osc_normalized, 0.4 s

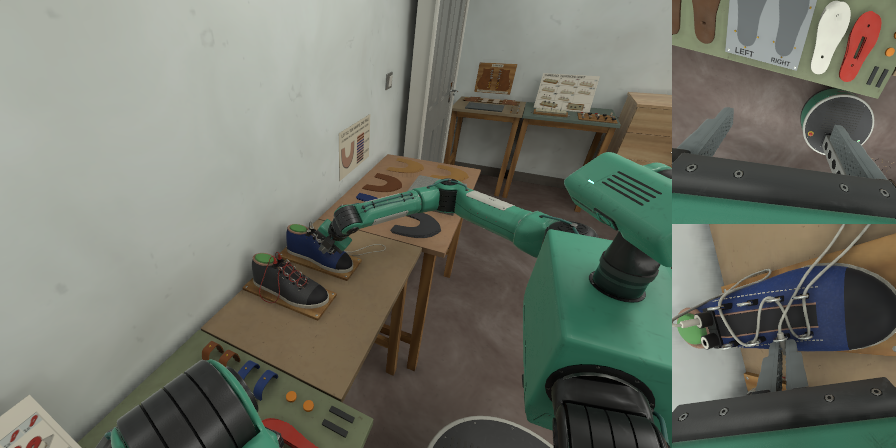R 759 -262 89, 52 -20 -83, -84 5 -54, 6. L 456 533 367, 0 0 -100, 0 -100 0, 110. Base. Camera 314 599 817, 35 -76 -54, -91 -41 -2

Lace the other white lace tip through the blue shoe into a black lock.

[-0.035, 0.184, 0.023, 0.068, 0.098, 0.112, 0.99, 0.000, 0.001, 0.000, 0.000, 0.000, 0.000, -1.00, 0.000, 0.000, 0.000]
